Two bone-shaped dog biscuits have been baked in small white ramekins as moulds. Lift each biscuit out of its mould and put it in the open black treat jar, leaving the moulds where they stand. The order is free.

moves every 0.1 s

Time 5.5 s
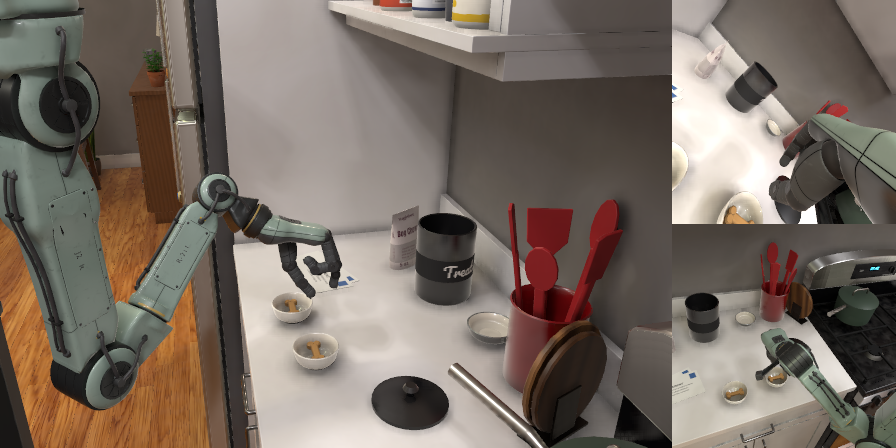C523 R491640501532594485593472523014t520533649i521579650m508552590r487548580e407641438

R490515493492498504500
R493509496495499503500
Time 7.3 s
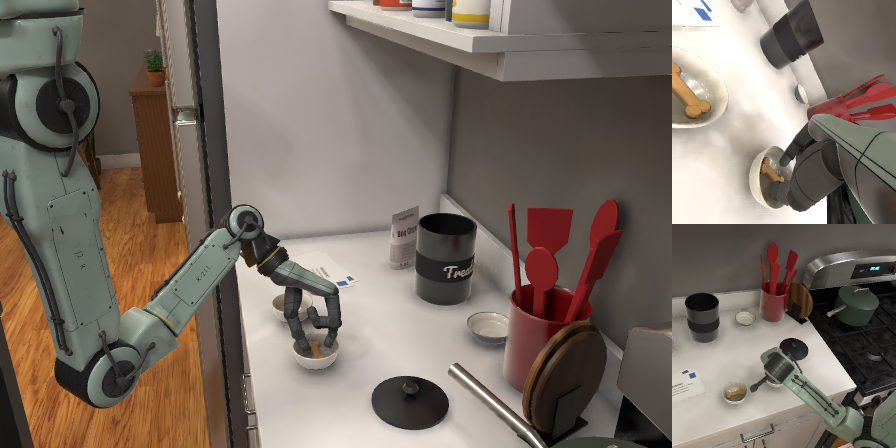C523 R489666492509591460598500522014t520532649i521579650m508552590r487548580e408641439

R501513497t500503500
R500510498t500506500i500497501
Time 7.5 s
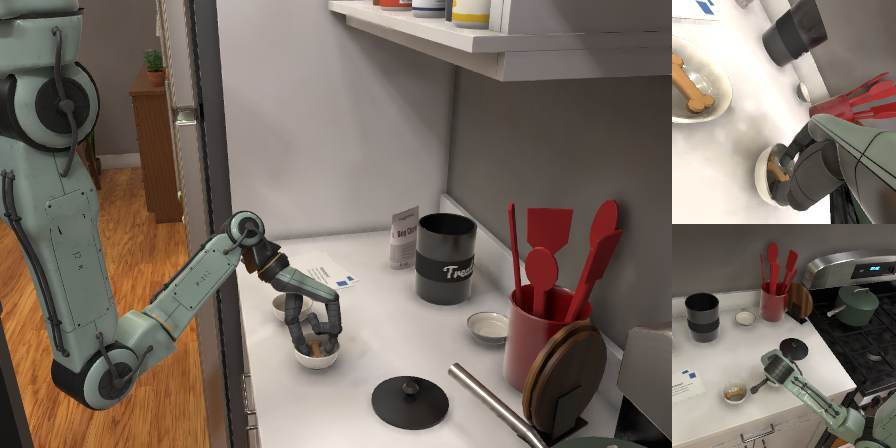C523 R489669492509591460598500522012t519534649i521578650m508552590r487548580e407641438

R500506499t500506500
R501505499t501503499i500499500
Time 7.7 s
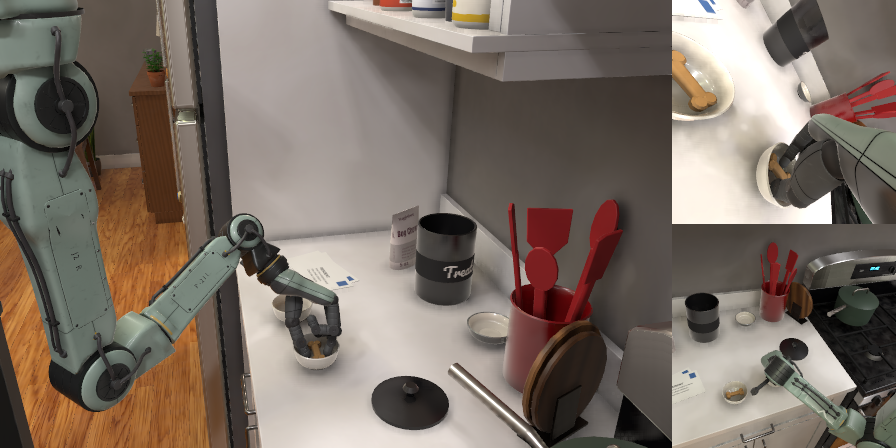C523 R489670492509591460598500522010t519536649i521578651m508552590r487548580e407641437

Rt501510497i501492497m500500497r500500498
Rt502517495i502485495m500499496r500500496
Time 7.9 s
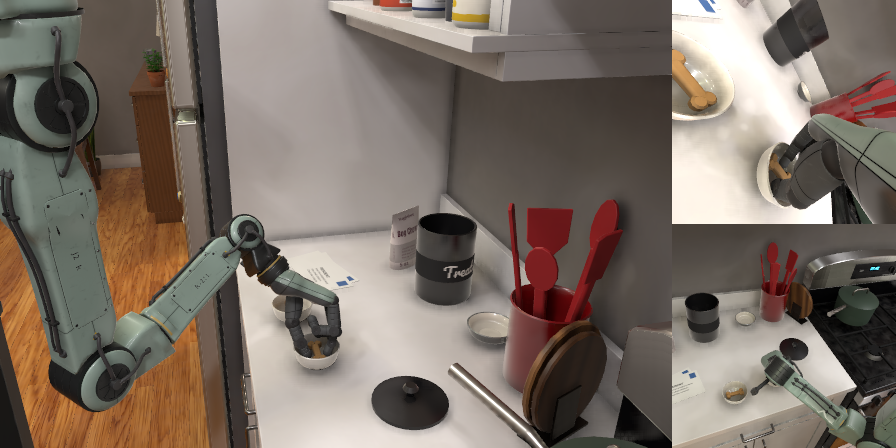C523 R489670492509591460598500522009t519537649i521577650m508552588r487548578e407641437

Rt502518494i503483494
R500501500t502519494i503482494m500500496r500500496
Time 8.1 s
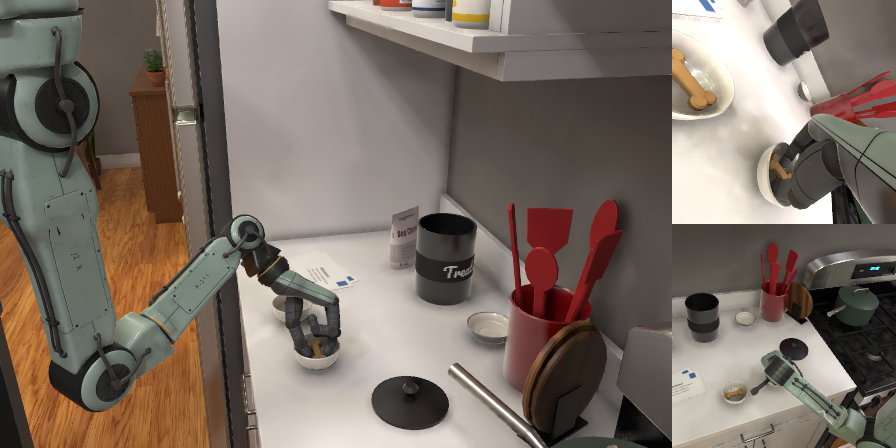C523 R489670492509591460598500522008t519537648i521576650m508552586r487548576e407641437

Rm500500496r500500497
R500499500m500500496r500500497
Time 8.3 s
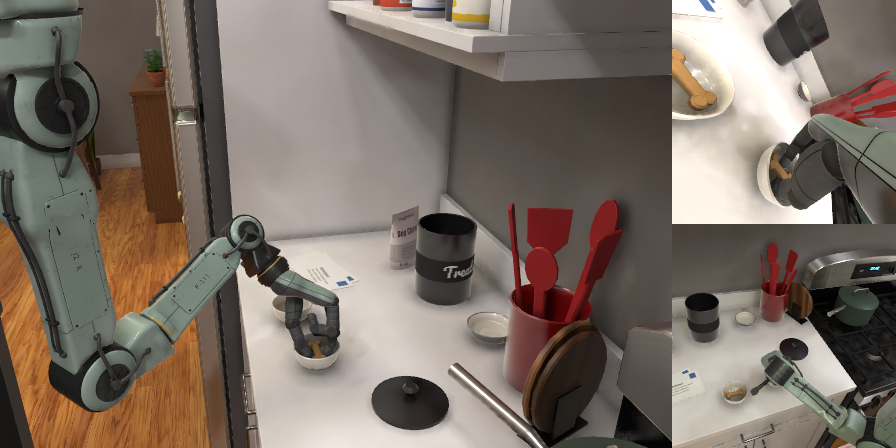C523 R489670492509591460598500522007t519537648i521576650m508552583r487548574e407641437

R500493500m500500496r500501497
R501484501t502516496i502485496m500500496r500501497
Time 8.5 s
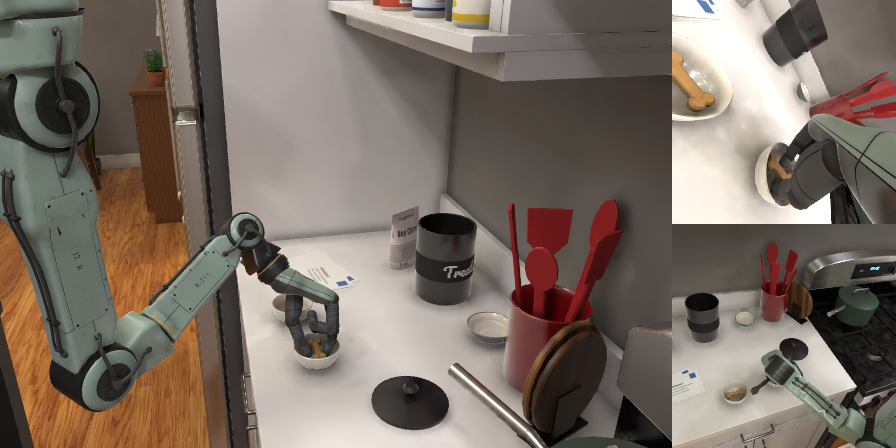C523 R489668492509591460598500522008t519537648i521576650m508552581r487549572e407641437

R503472503502500499500t501510498i501491498m500500496r500501497
R507463506504500497500t502508498i501493498m500500497r500501497
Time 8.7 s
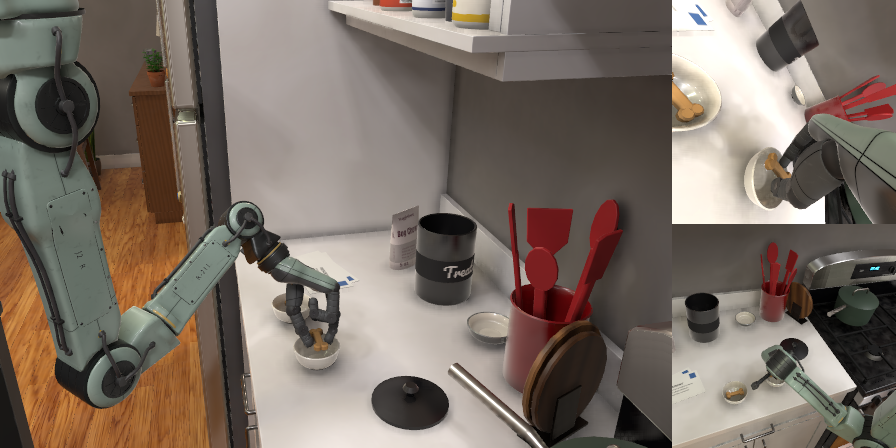C523 R490661493511592462597498522008t519537649i521577650m508552578r487550570e408641439

R512462511507499493500i501492498m500501498
R517464516510498489500m500501498r500501498
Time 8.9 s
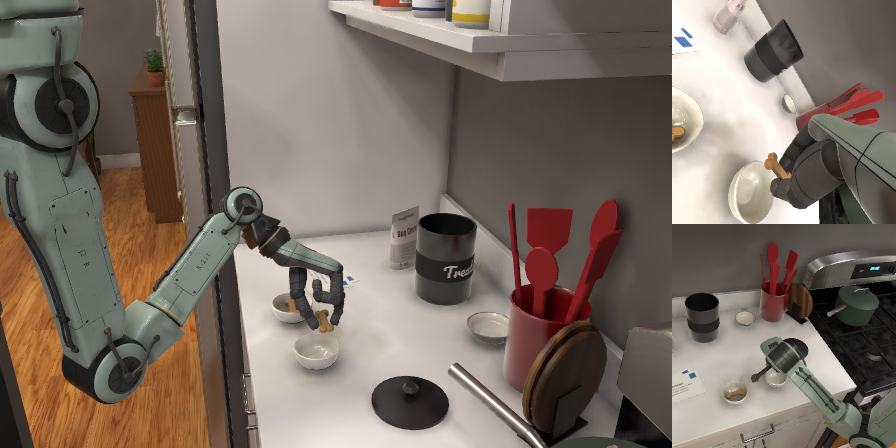C523 R492655495515593466597493523009t520537649i521577650m508552577r486550569e410641441

R520466518512497488500t501510497i502490497m500502499r500502499
R520468518513497488500t501512497i502488497m500501499
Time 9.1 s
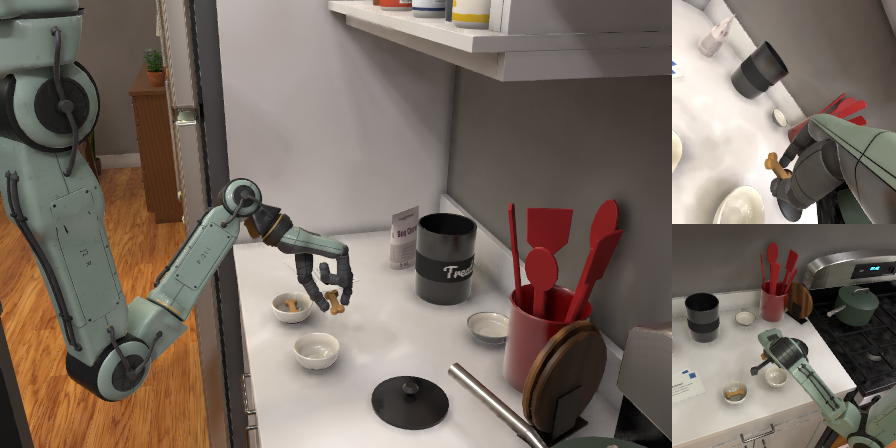C523 R498645500526594478595479524009t520537648i521577650m508554576r486552568e411641442

R521469519513497488500t501514496i502486496
R522469520513498488500t501516495i502484495
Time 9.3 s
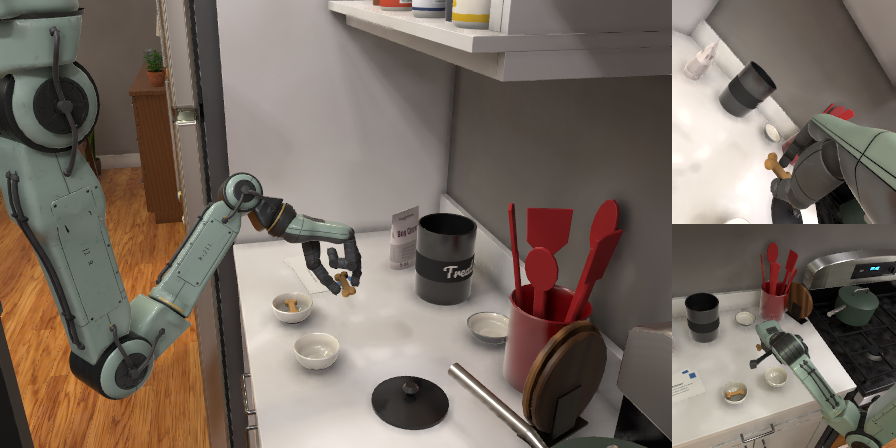C523 R503638505535593488592469523009t519537648i521577650m508554576r486552568e412641443

R525470523512498489500t502518495i503483494
R528473527511497490500t502518495i503482494
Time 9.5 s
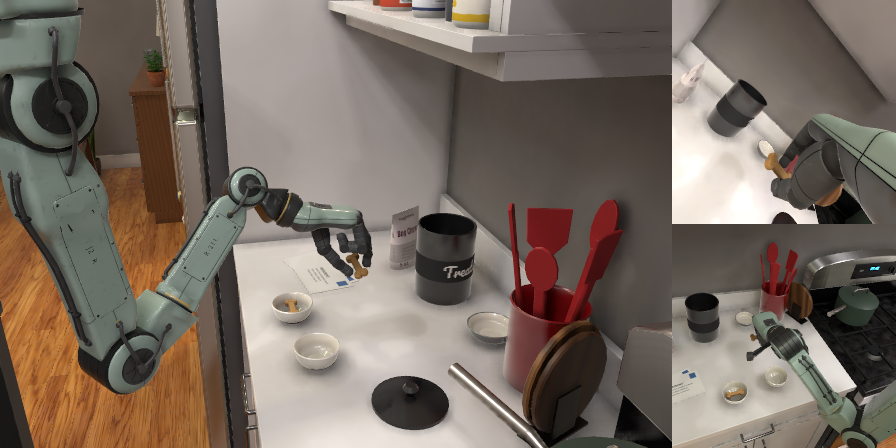C523 R509632511542591496589460521008t519537648i521576650m508554576r486552568e414640446

R531477530509496492500
R534480532508497495500
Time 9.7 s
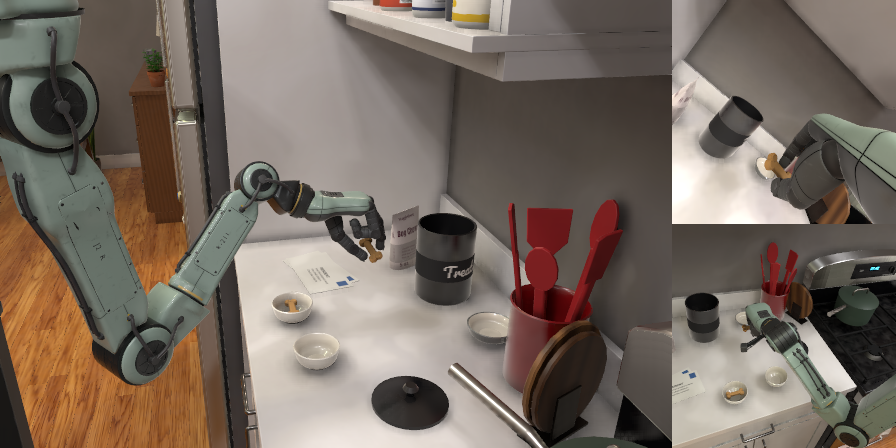C523 R517627518546589503586454521008t519537648i521576649m508554576r486552568e418639450

R536484534506497497500
R536488535505497499500
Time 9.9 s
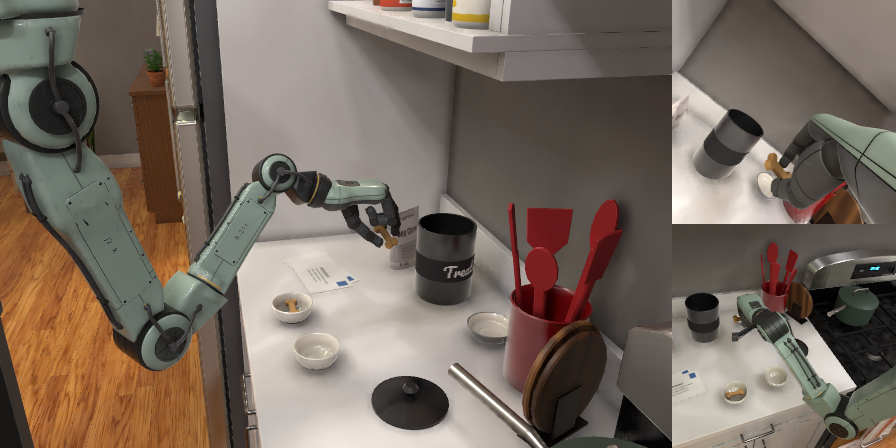C523 R523624524547588507586453521008t519537648i521576649m508554576r486552568e424637457

R537491535503497500500
R537493536502496501500
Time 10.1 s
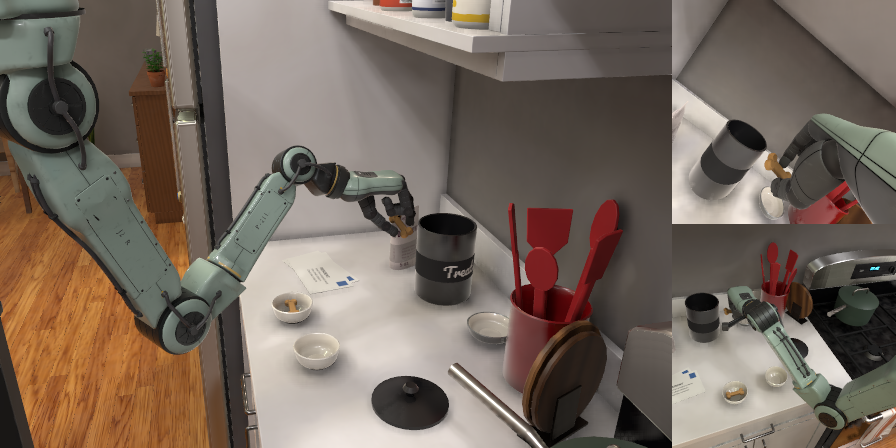C523 R533622534546588510585453522008t519537648i521576649m508554576r486552568e431634463

R537496536501496503500
R538498536500497504500
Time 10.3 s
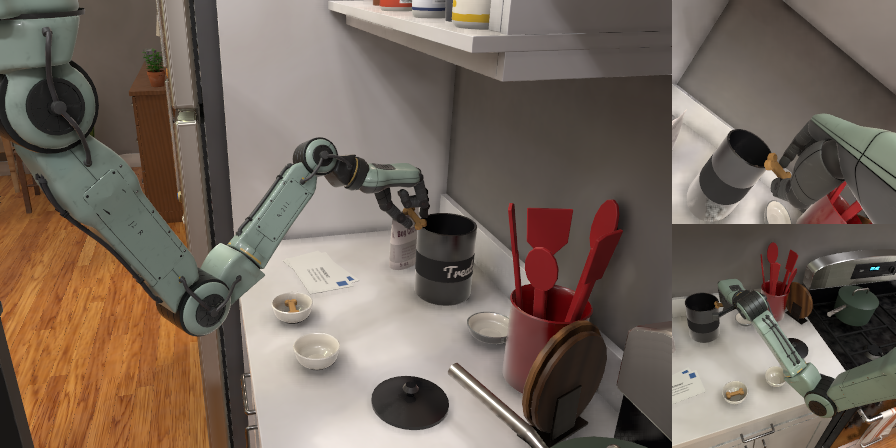C523 R541621542543589511586455524008t519537648i521576649m508554576r486552568e438630470

R538499537500497505500
R537500536499497506500
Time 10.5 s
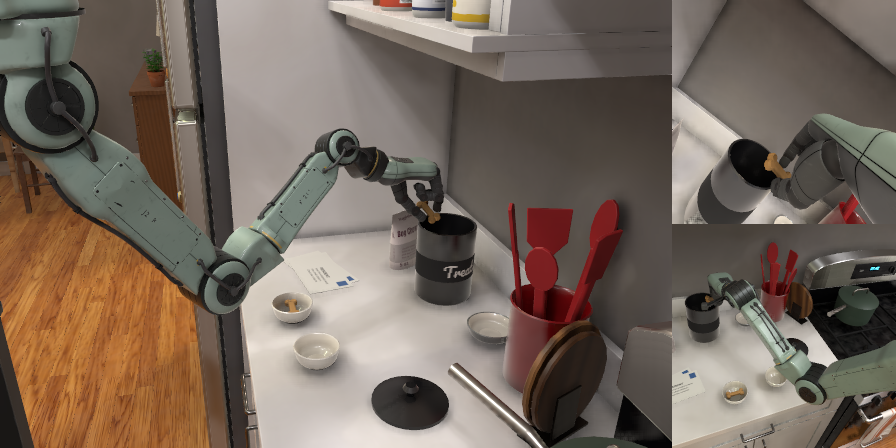C523 R549621550539591512587459526008t519537648i521576649m508554576r486552568e446624476

R535501534499497506500
R531501531499497505500
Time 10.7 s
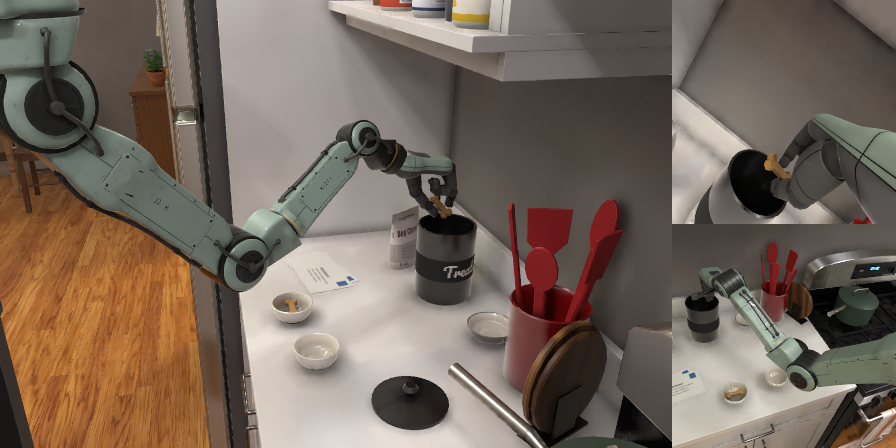C523 R557621558535593511589464528008t519537648i521576649m508554576r486552568e454616482

R523501522499498503500
R515501514500499502500
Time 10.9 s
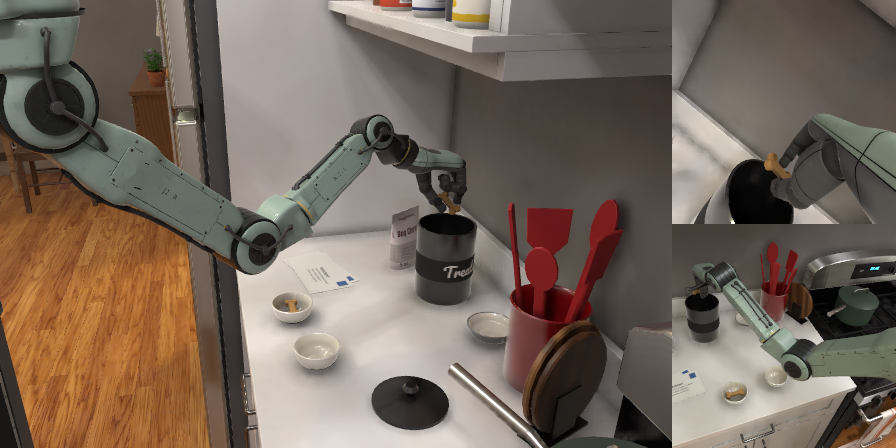C523 R561621562532594510589466530008t519537648i521576649m508554576r486552568e459610487

R506501507500499501500
R501501501
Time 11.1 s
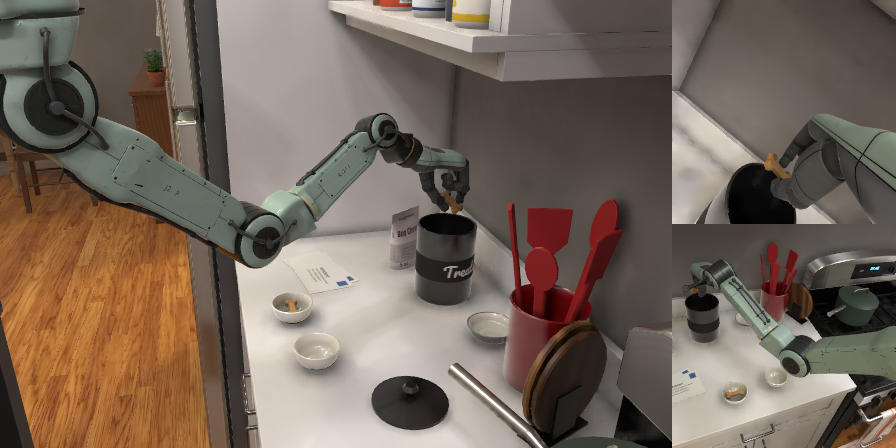C523 R562621563532594510589467530008t519537648i521576649m508554576r486552568e461608488

Rt503516496i502485496
Rt502510498i501491498
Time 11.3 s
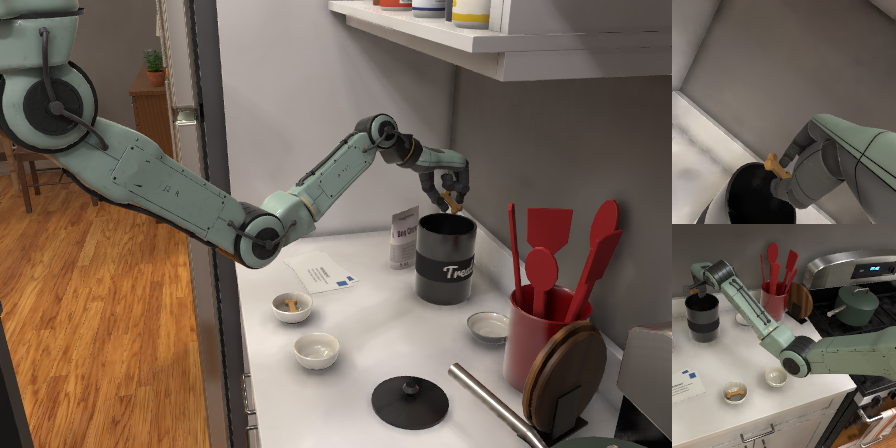C523 R562621563532594511589466530009t519537648i521576650m508554576r486552568e460608488

Rt502508498i501493498
Ri501492498
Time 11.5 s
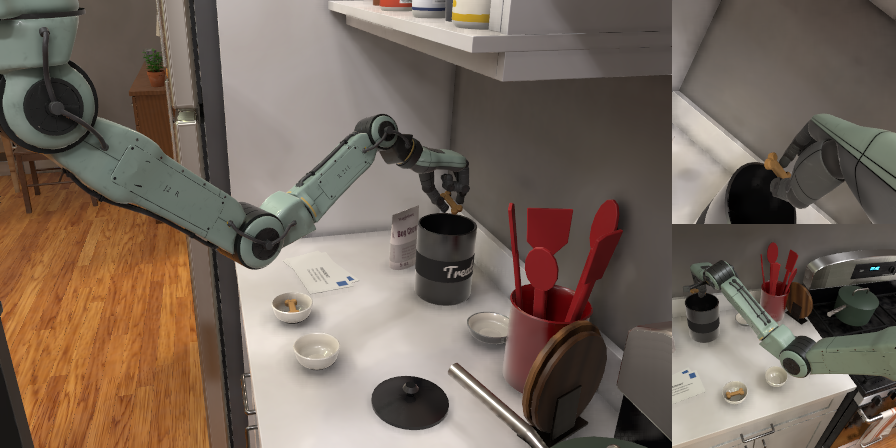C523 R562621563532594511589466530009t520537649i521577650m508554576r486552568e460608488

hold
hold
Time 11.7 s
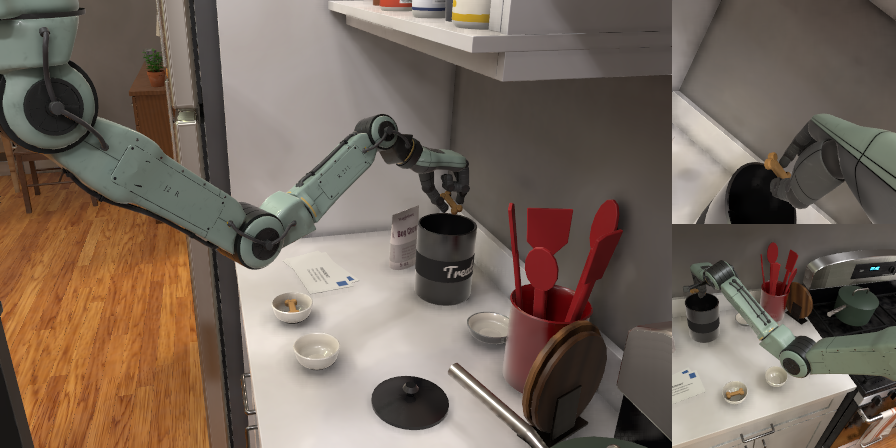C523 R562621563532594511589466530009t520537649i521577650m508554576r486552568e460608488

R500502500500500502500
R500506501499500505500
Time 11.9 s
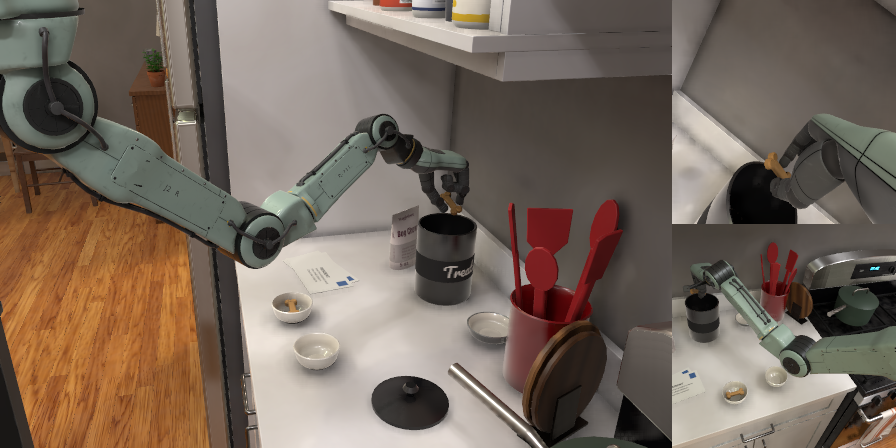C523 R562622563530595511590468530009t520537649i521577650m508554576r486552568e461608488

R501510501497500509500
R500514502495500513500
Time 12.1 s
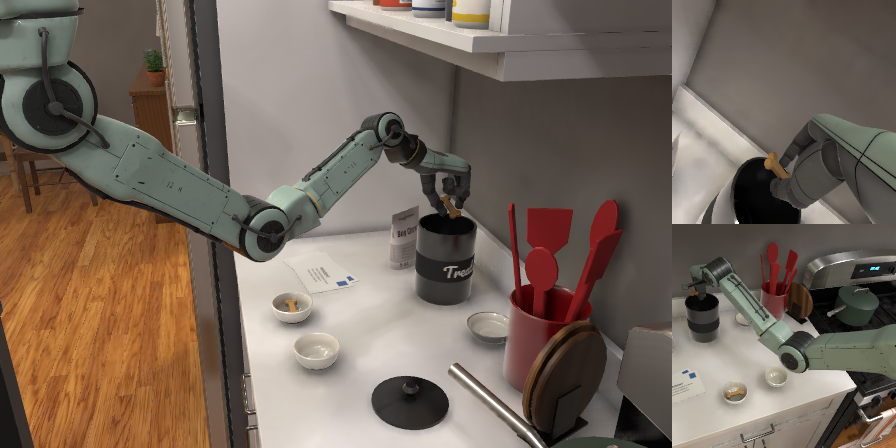C523 R562625563522597508592477531009t520537649i521577650m508554576r486552568e463605489

R500517502495500515500t501509498i502490497
R500519502495500516500t501511498i502488497
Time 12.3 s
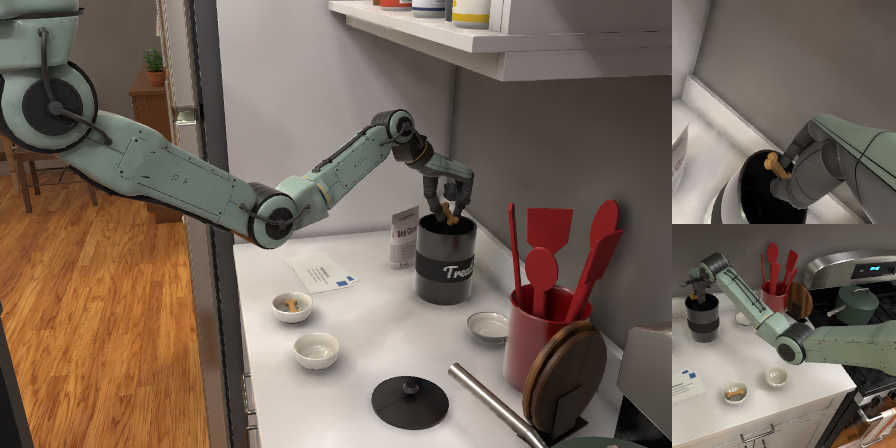C523 R562629564510599504594489532009t520537649i521577650m508554576r486552568e466600491

R500526501496500513500t501513497i502486496
R500534500498500508500t501515496i502485496
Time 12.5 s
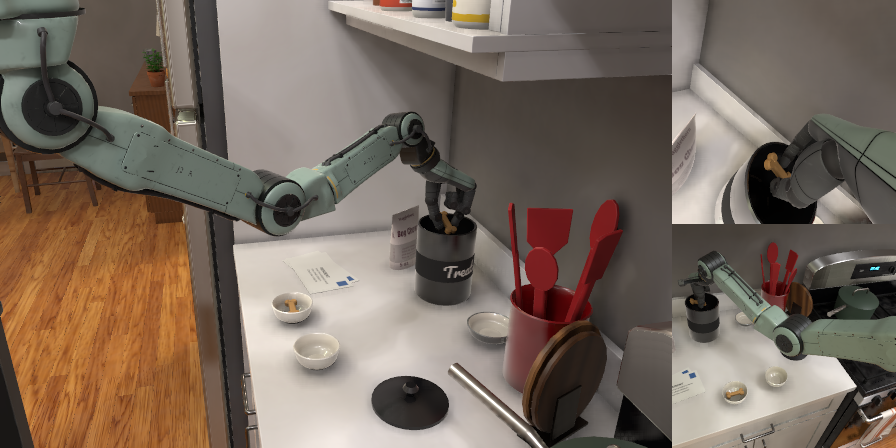C523 R561636564501600501595499532009t520537649i521576650m508554576r486552568e470595493

R499541499499500503500t502517495i503483495
R500542500t502519494i503482494
